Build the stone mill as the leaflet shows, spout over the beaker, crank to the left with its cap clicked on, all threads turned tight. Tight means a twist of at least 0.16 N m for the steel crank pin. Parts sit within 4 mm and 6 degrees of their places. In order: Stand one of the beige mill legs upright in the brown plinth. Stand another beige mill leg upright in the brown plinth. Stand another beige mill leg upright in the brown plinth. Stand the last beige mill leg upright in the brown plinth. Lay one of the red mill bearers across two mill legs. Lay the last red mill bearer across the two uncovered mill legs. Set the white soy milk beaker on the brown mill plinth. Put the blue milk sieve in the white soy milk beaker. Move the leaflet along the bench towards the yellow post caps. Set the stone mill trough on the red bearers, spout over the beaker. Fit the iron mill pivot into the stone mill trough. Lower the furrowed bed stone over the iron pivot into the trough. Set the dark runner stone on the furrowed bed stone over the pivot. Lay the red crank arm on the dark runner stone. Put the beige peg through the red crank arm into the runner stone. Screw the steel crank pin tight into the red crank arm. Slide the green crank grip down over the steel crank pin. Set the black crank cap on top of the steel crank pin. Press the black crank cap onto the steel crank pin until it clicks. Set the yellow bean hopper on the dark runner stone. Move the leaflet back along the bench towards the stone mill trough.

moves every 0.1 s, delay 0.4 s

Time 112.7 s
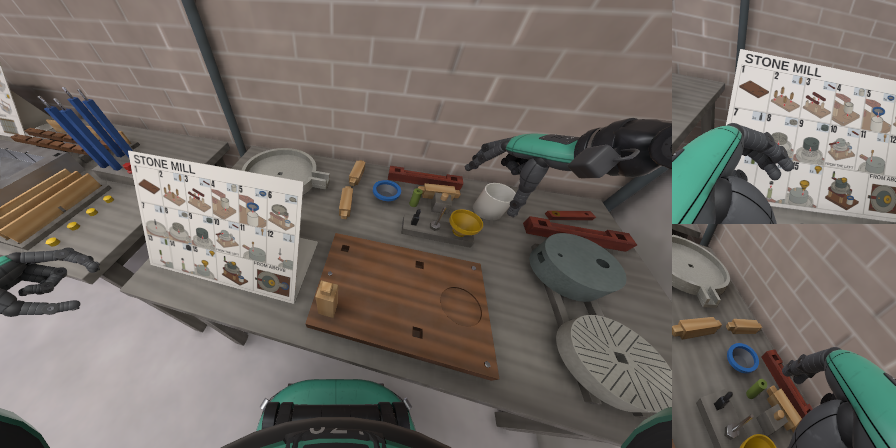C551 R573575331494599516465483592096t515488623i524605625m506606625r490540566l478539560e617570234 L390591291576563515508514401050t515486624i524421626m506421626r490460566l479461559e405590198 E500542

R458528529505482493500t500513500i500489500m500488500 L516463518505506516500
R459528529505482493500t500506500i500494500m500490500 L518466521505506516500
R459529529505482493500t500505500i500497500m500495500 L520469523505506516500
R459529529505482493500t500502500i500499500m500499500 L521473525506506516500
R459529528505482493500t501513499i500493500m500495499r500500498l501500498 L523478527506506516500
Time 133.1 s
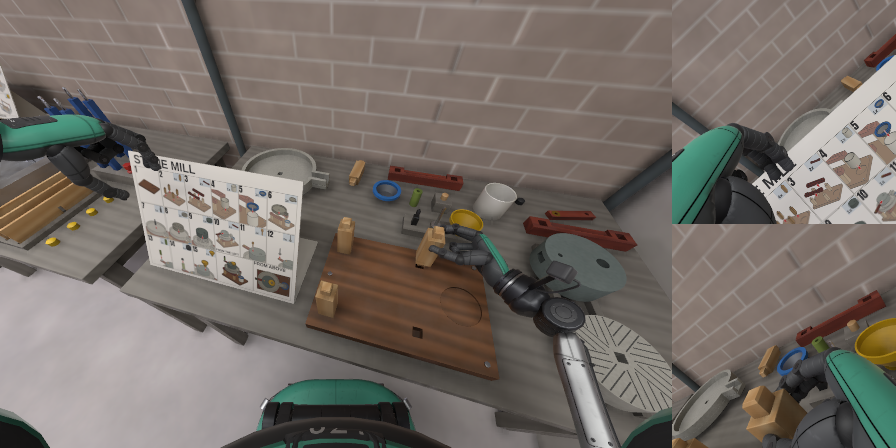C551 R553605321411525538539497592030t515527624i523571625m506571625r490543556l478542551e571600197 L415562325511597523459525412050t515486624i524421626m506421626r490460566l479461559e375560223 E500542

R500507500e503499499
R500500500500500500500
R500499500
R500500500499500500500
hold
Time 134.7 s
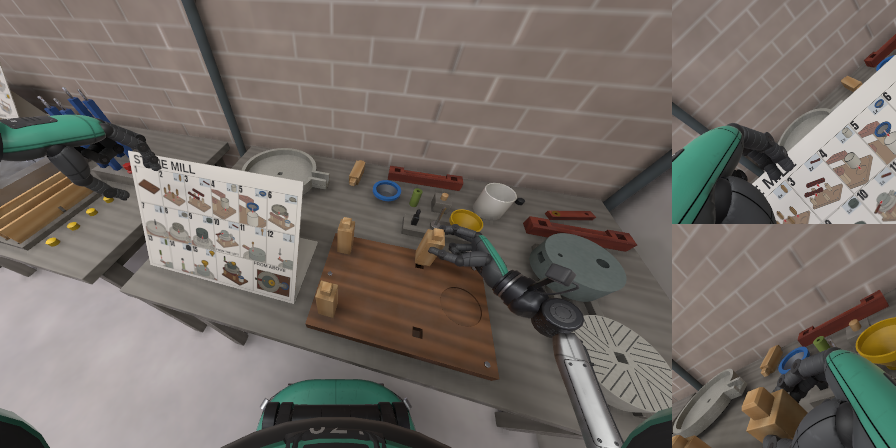C551 R554606321411525538538496593030t514526624i525571625m507571625r490543556l478542551e574598197 L415562325511597523459525412050t515486624i524421626m506421626r490460566l479461559e375560223 E500542

R500502500498500500500
R500505500497500501500
R500506500497500501500
R500506500498500500500
R500506500
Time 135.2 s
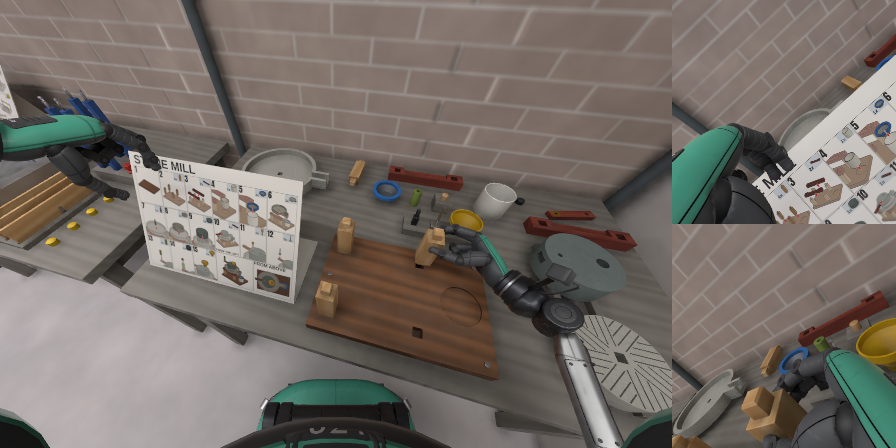C551 R554605321411524538538496593030t515526624i525571625m507571625r490543556l478542551e574598197 L415562325511597523459525412050t515486624i524421626m506421626r490460566l479461559e375560223 E500542

R500506500
R500506500
R500506500
R500506500t507540481i496478493
R500506500
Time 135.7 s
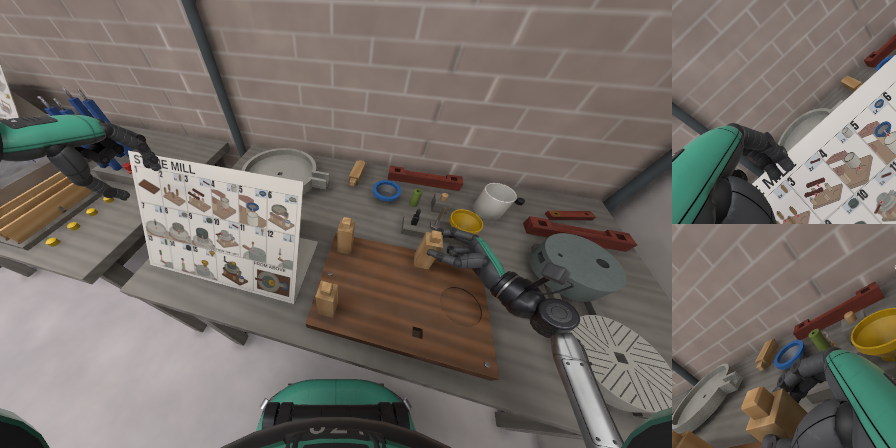C551 R553609321410525537538500593030t515526624i525571625m507571625r490543556l478542551e575598197 L415562325511597523459525412050t515486624i524421626m506421626r490460566l479461559e375560223 E500542

R500505500
hold
hold
R500500500500500500500
hold
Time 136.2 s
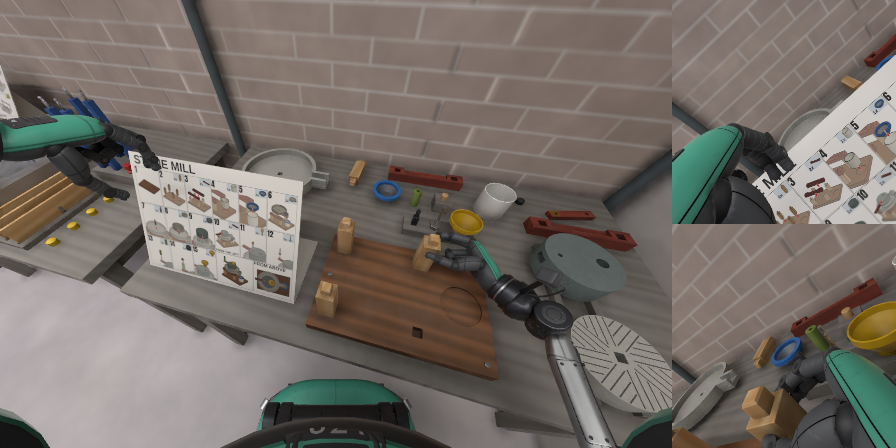C551 R553612321410525537538500593030t516526624i523571625m507571625r490543556l478542551e574599198 L415562325511597523459525412050t515486624i524421626m506421626r490460566l479461559e375560223 E500542

hold
hold
R500500500500500500500
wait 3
Rt504535486i498481494m499481493 L501487500
R500501499499500500500t501515496i499492498m499492498 L503474500
Rt500499500i500501500m500500501 L504466500
Rm500501500 L504467500
Rt501499500i500502500m500502500 L503471499
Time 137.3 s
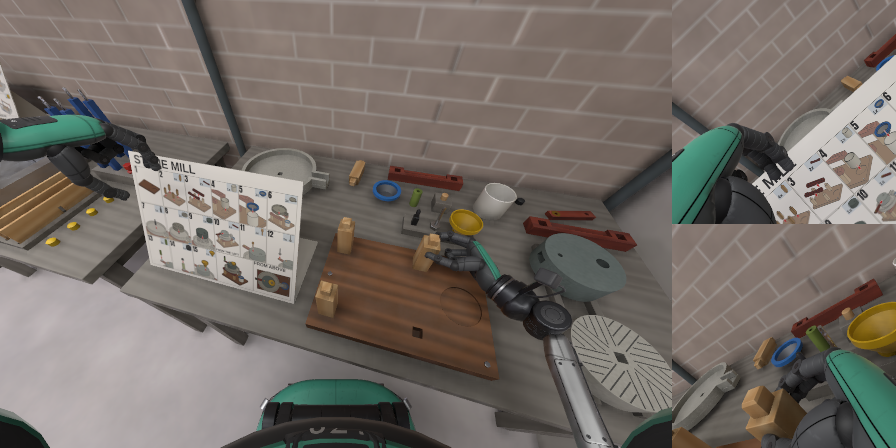C551 R553612321410525537538499593030t516526624i523571625m507571625r490543556l478542551e573599198 L415562325511597523459525412050t515486624i524421626m506421626r490460566l479461559e375560223 E500542

R502499500t500499499i500502500m500502499 L502477499
R510494498t500496499i500505500m500504499 L501487500
R520487496t499488499i500510500m500509500r500497503l500499501
R527479495501498496500t499491500i500507500m500507500r500498506l501498505
R527474496502496490500i500503500m500503500r500499505l500498504
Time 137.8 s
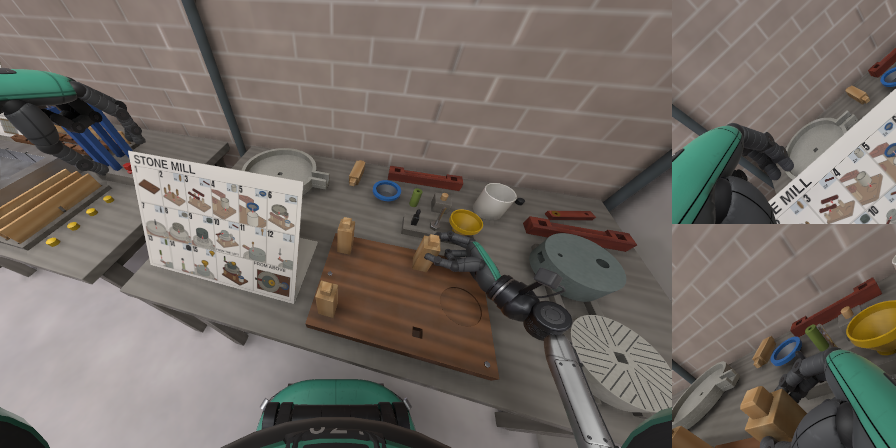C551 R553612321410526537538499593035t516523625i523573625m506573625r490543556l478542551e573599198 L416548325511597523459525412050t515486624i524421626m506421626r490460566l479461559e372552227 E500542

R520473498503494485500t500499500i500498500m500499500r500500503l501499506
R512474500504493483500r500500502
R507475501504492482500t500501500r500500502l501500504
R506475502503492482500r500500502
R506475502503493481500r500500502
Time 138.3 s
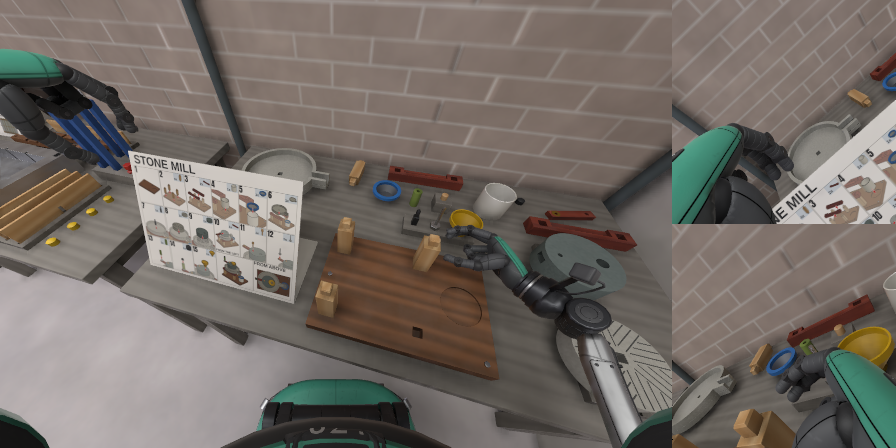C551 R563605319411531535535496593053t515513624i523581625m506581625r490540561l478540555e580596197 L416545325511597523459525412050t515486624i524421626m506421626r490460566l479461559e371549228 E500542

R506475501504493481500r500500502
R505476501504492482500r500500502
R506476501504492482500
R506476501504493482500
R505476501503493481500
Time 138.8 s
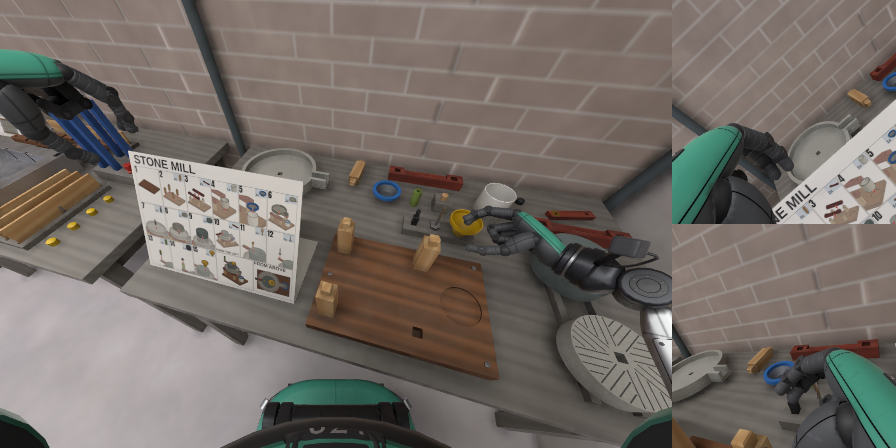C551 R568594319421556526520482596050t515514624i523579625m506580625r490540564l479539559e594590201 L416545325511597523459525412050t515486624i524421626m506421626r490460566l479461559e371549228 E500542

R505476501503492481500
R505476501503492482500
R505476501504492482500
R505476501504493482500
R505477501504493481500
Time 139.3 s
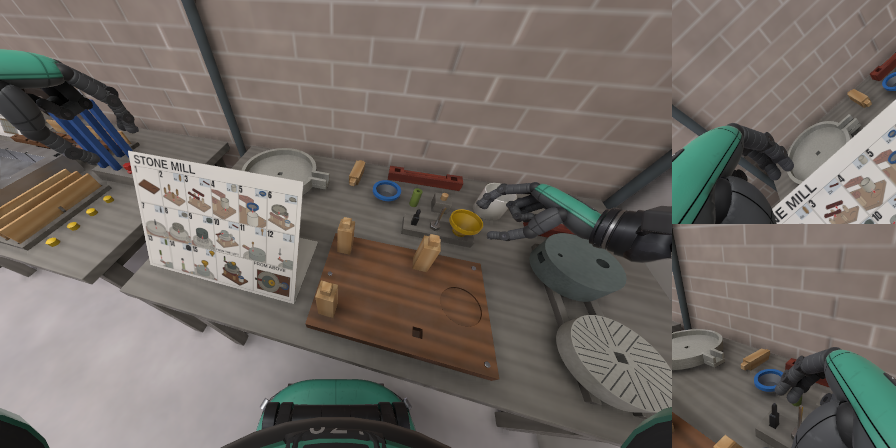C551 R572584319437575522502473596050t515514624i523579625m506580625r490540566l479540560e605583207 L416545325511597523459525412050t515486624i524421626m506421626r490460566l479461559e371549228 E500542

R505477500504493481500
R504478500503493482500
R504479500503493484500
R503483500502494486500
R503487500502495489500
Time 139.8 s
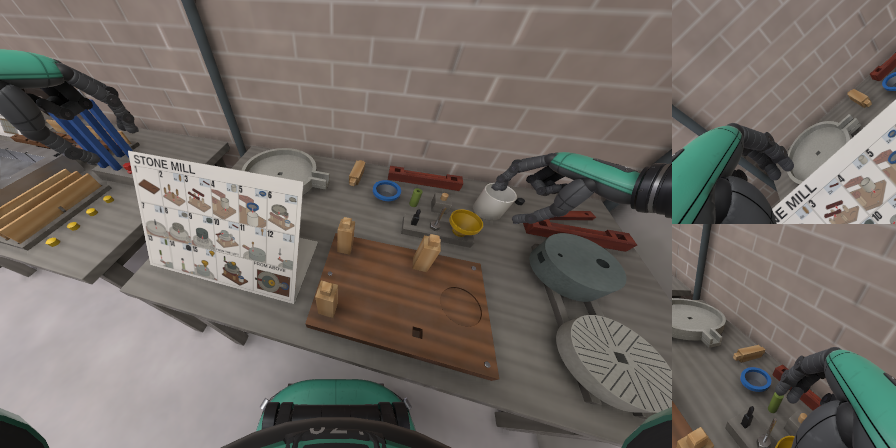C551 R576572320465591520477471593050t515514624i523579625m506580625r490540566l479540560e614573215 L416545325511597523459525412050t515486624i524421626m506421626r490460566l479461559e371549228 E500542

R502492500
R501497500501499498500
hold
hold
hold
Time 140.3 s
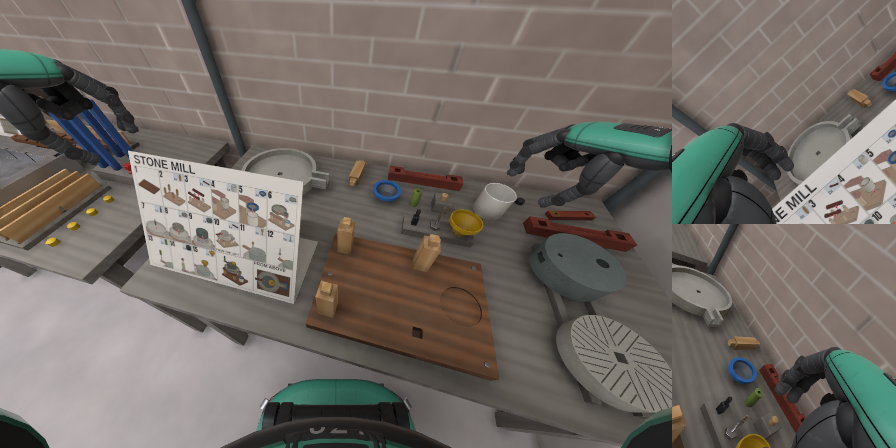C551 R579563320488597522460475588050t515514624i523579625m506580625r490540566l479540560e620564220 L416545325511597523459525412050t515486624i524421626m506421626r490460566l479461559e371549228 E500542

B501503502
B503512508
B507525516
B510538524
B513549531
B515558537
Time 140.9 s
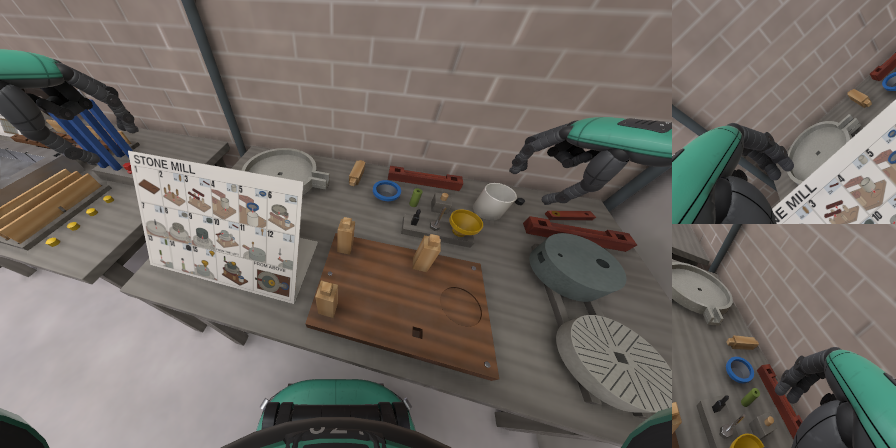C551 R579562320489597523458475587050t515514624i523579625m506580625r490540566l479540560e620564221 L416545325511597523459525412050t515486624i524421626m506421626r490460566l479461559e371549228 E500542

B516564541
B516566542
B516565542
B516561540
B514554535
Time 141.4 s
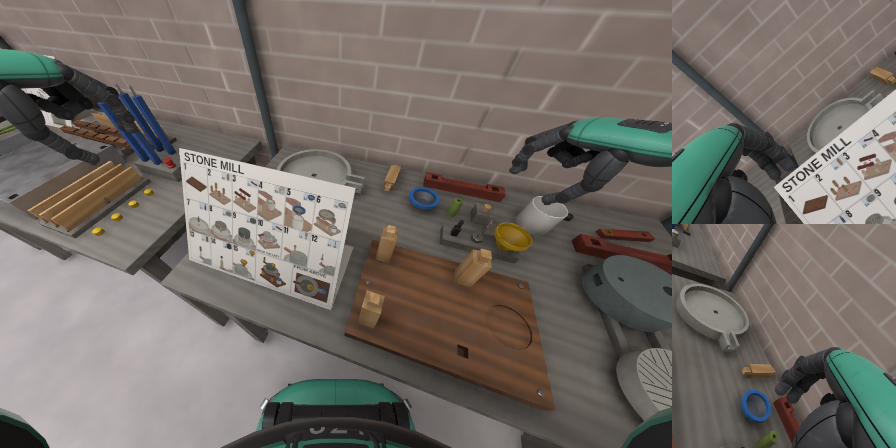C551 R579562320489597523458475587050t515514624i523579625m506580625r490540566l479540560e620564221 L416545325511597523459525412050t515486624i524421626m506421626r490460566l479461559e371549228 E500542

B511544529
B508533521
B506520513
hold
hold
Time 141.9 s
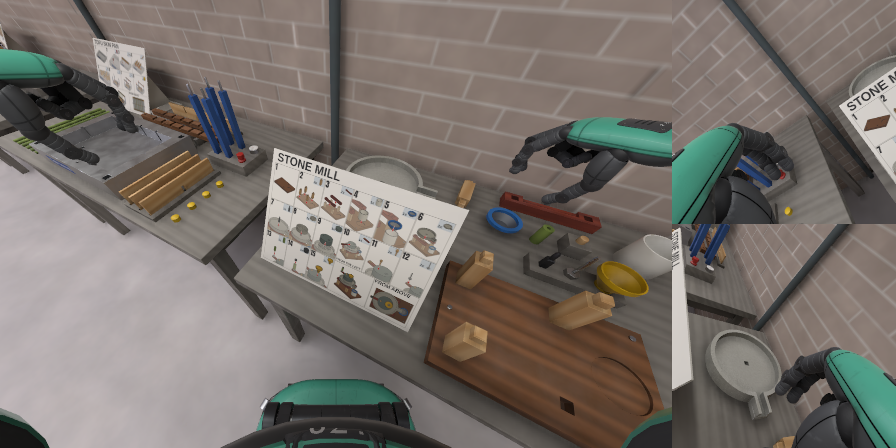C551 R579562320490597523458475587050t515514624i523579625m506580625r490540566l479540560e621564220 L416545325511597523459526412050t515486624i524421626m506421626r490460566l479461559e372549228 E500542

hold
hold
hold
hold
hold
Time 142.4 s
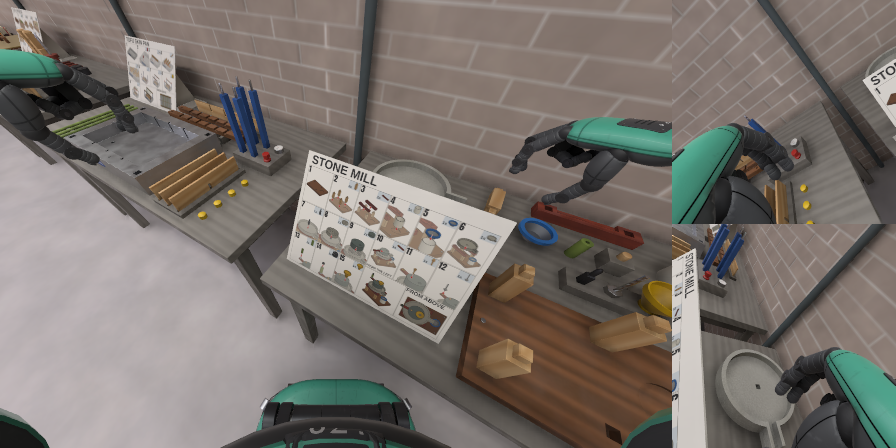C551 R579562320490597523458475587050t515514624i523579625m506580625r490540566l479540560e621563220 L416545325511597523459526412050t515486624i524421626m506421626r490460566l479461559e372549228 E500542

R501500500
hold
hold
R512514500501498496500
R526530500503496492500
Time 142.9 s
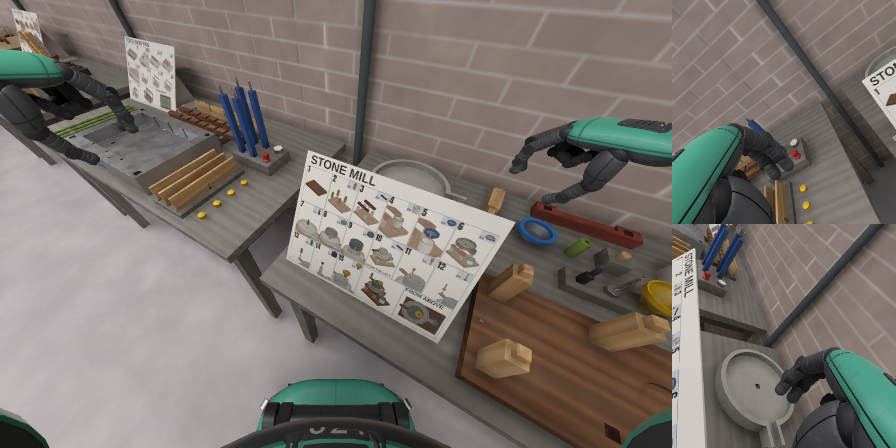C551 R579562320490597523458475587050t515514624i523579625m506580625r490540566l479540560e621564221 L416545325511597523459526412050t515486624i524421626m506421626r490460566l479461559e372549228 E500542

R535542504504494490500
R536544510504494488500
R534544518504493488500
R532543524504493487500
R530540529505493487500
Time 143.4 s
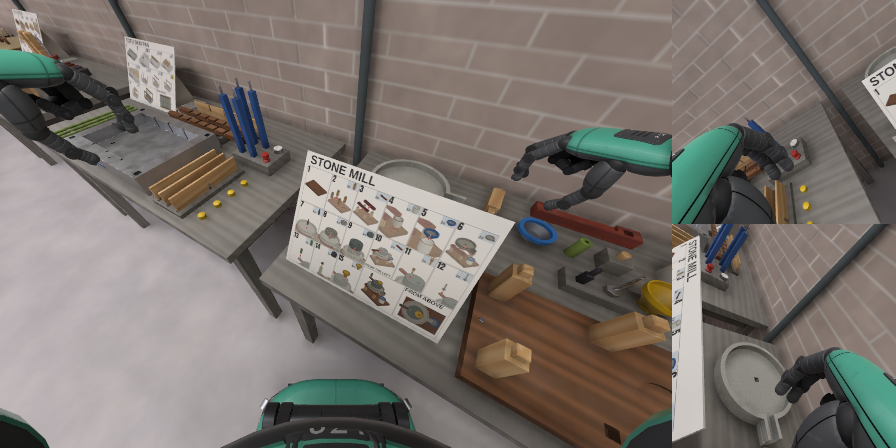C551 R584568320494597524455476586050t515514624i523579625m506580625r490540566l479540560e619567218 L416545325511597523459525412050t515486624i524421626m506421626r490460566l479461559e371549228 E500542

R528538533505493488500
R527536537505493488500
R526534540505493488500
R525532542505493487500
R525530544505493487500
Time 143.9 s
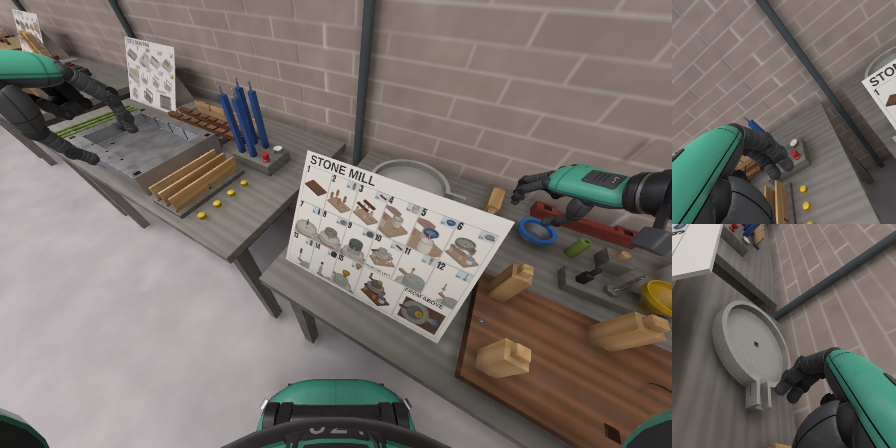C551 R601590329510595531440481578050t515514624i523579625m506580625r490540566l479540560e617570217 L416545325511597523459526412050t515486624i524421626m506421626r490460566l479461559e371549228 E500542

R524529546506493487500
R522528547506493488500
R519526547505493489500
R517523545504493489500
R513518539504494490500
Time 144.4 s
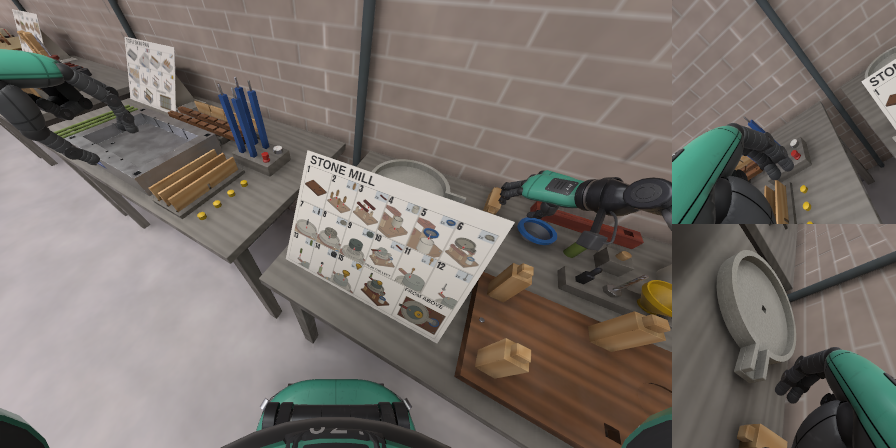C551 R613606347523589539428488569050t515514624i523579625m506580625r490540566l479540560e619567233 L416545325511597523459526412050t515486624i524421626m506421626r490460566l479461559e371549228 E500542

R510514530504496492500
R506507517
R502501507501499498500
hold
hold
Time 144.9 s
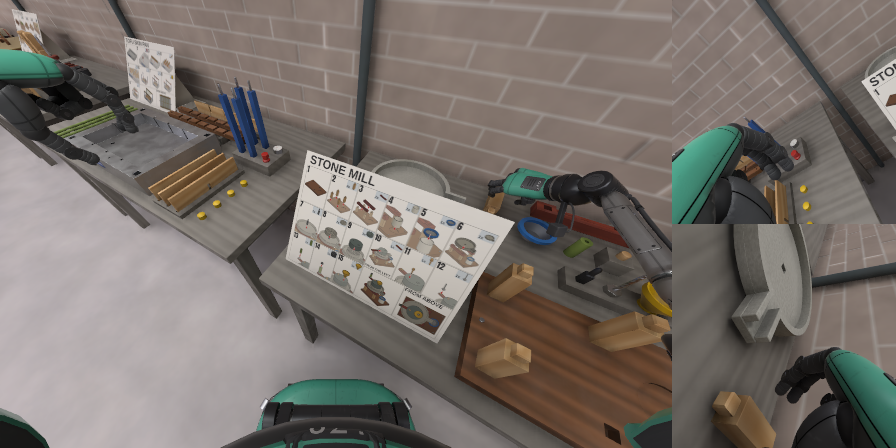C551 R624620372534579550418499557050t515514624i523579625m506580625r490540566l479540560e607574257 L416545325511597523459525412050t515486624i524421626m506421626r490460566l479461559e371549228 E500542

hold
hold
R501511500
R501521500
R500528501
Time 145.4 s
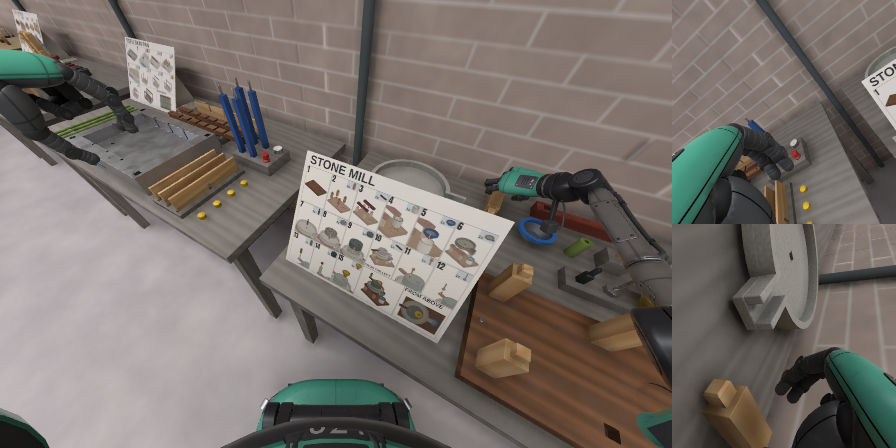C551 R626622377536577553417502555050t515514624i523579625m506580625r490540566l479540560e604573262 L416545325511597523459525412050t515486624i524421626m506421626r490460566l479461559e371549228 E500542

R500525501
R500522500
R500516499
R500509500
hold
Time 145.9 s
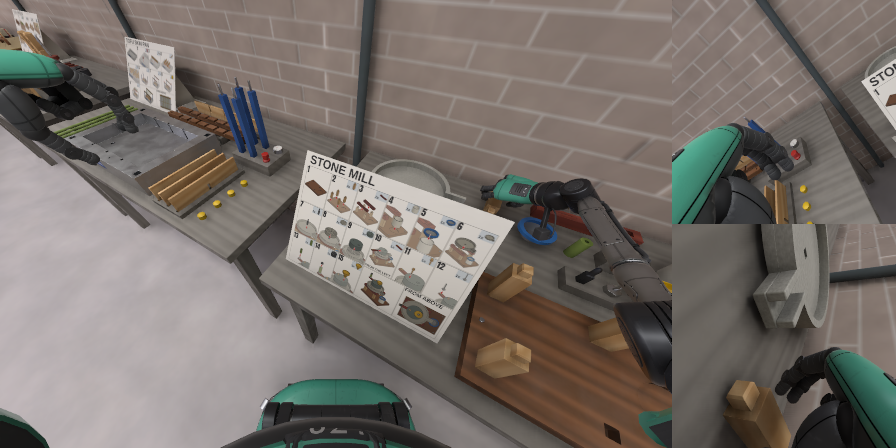C551 R626630377536577553417501555050t515514624i523579625m506580625r490540566l479540560e601575264 L416545325511597523459525412050t515486624i524421626m506421626r490460566l479461559e371549228 E500542

R500500500
hold
hold
Rt500505500i500495500m500495500
hold
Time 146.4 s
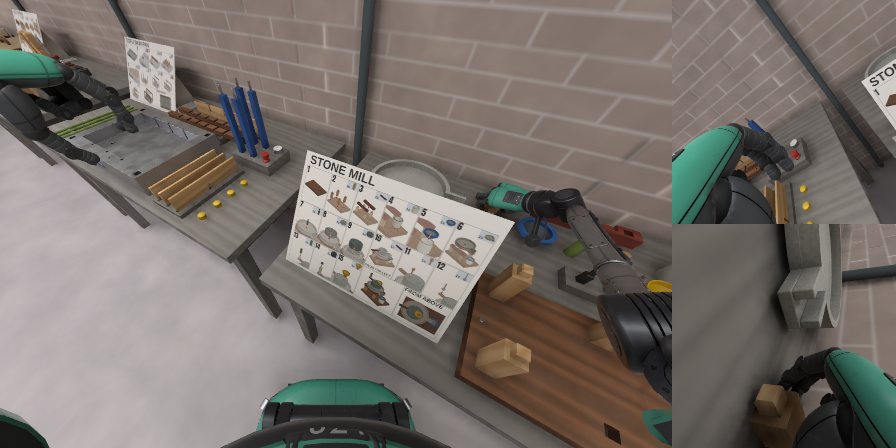C551 R626636377536577553417502555050t515514624i523579625m506580625r490540566l479540560e598575267 L416545325511597523459525412050t515486624i524421626m506421626r490460566l479461559e371549228 E500542

Ri500495500m500495500
Rt500503500i500496500m500495500
Rt500503500i500496500m500495500
Rt500503500i500496500m500495500
Rt500503500i500496500m500495500
Rt500503500i500496500m500498500
Rt500499500i500496500m500501500
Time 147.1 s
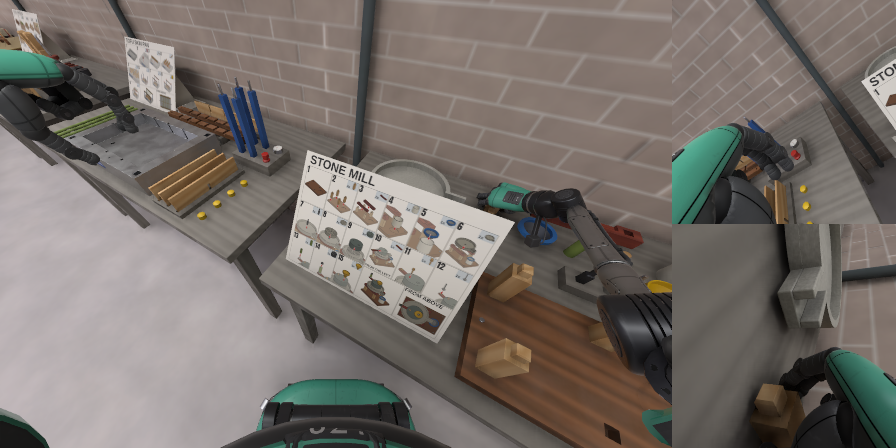C551 R626636377536577553417502555040t515519624i523574625m506574625r490540566l479540560e598576267 L416545325511597523459525412050t515486624i524421626m506421626r490460566l479461559e371549228 E500542

Rt500507499m500496499
Rt502523494i499490497m499488496r500500498l500500498
Rt504539486i498483494m499481492r500500497
R500494500t504542483i498480493m499480491l501500497
R500484500i498479493m499479491r500500497
R500470497499502503500t504541483r500500497l501501498
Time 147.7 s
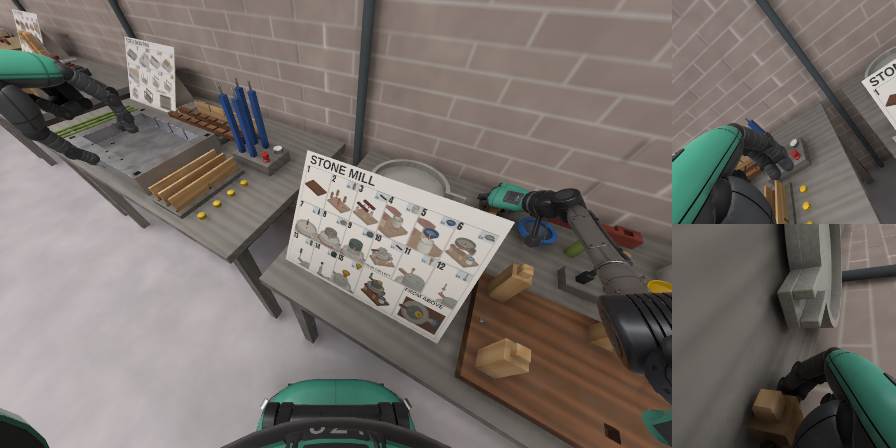C551 R626636377536577553417502555033t515521624i524568626m506569625r490540566l479540560e598576267 L416545325511597523459525412050t515486624i524421626m506421626r490460566l479461559e371549228 E500542

R500459491498505508500l500500498
R500450484498508512500r500500497l500500498
R499447479497510514500
R499447475497510515500r500501497l500501498
R499449472497511516500e526482469
